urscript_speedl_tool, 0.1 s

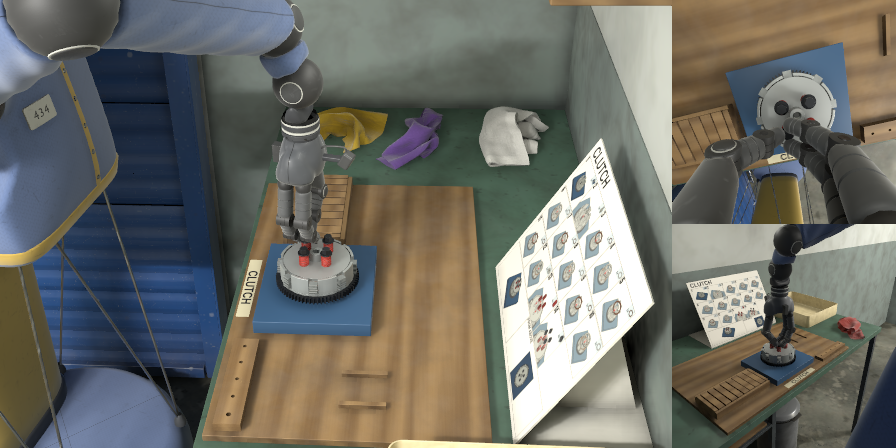R -73 877 1303, 1 100 0, -37 0 -93, 0, tips 0 -10 176, 15 8 177, -15 10 178. Base. Camera 1805, -2 56 83, 100 3 0

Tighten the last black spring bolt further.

speedl(in_tool([0.009, -0.002, 0.000, 0.00, 0.00, 1.89]), a=5)
rq_move(255)
set_thumb([0.000, 0.000, 0.000])
set_index([0.000, 0.000, 0.000])
set_middle([0.000, 0.000, 0.000])
set_base([0.000, 0.000, 0.00])
